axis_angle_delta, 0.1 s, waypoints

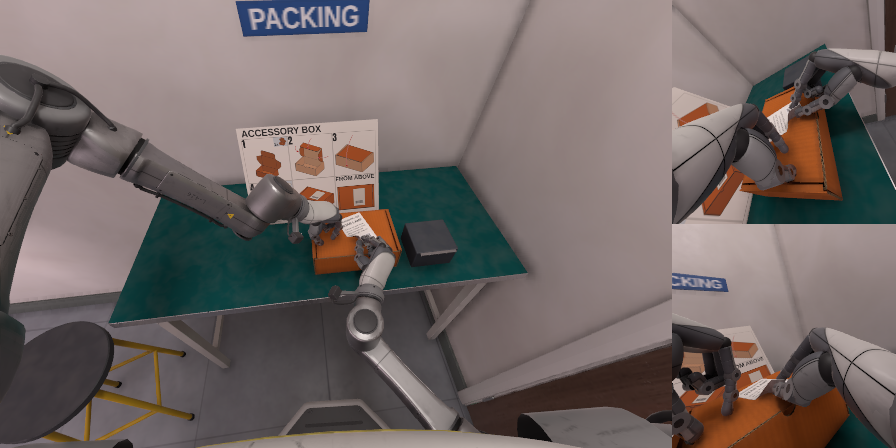R 544 -98 102, 89 22 -40, 42 -75 51, 0, tips 17 40 134, 18 57 135, 6 47 80, -11 44 71. L 562 -2 97, 2 -2 -100, -47 88 -3, 10, tips 15 -32 134, 17 -69 135, 7 -47 81, -11 -44 71. Base. Head -3 50. Camera 130 -3 674, 64 -3 -77, -5 -100 0

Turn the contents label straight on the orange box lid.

right position: 0.1 0.1 -0.1; rotation: -0.19 0.40 0.90 0.4; gripper: 0.1; thumb: 0.1 0.6 0.0; index: 0.0 0.1 0.0; middle: 0.1 0.0 0.0; ring: 0.0 0.0 -0.1
left position: -0.1 0.0 -0.4; rotation: -0.98 -0.19 -0.07 0.9; gripper: 1.1; thumb: 0.0 0.0 0.0; index: 0.0 -0.1 0.0; middle: 0.0 -0.1 0.0; ring: 0.0 0.0 0.1
base: 0.0 0.0 0.0
head: -0.1 0.0
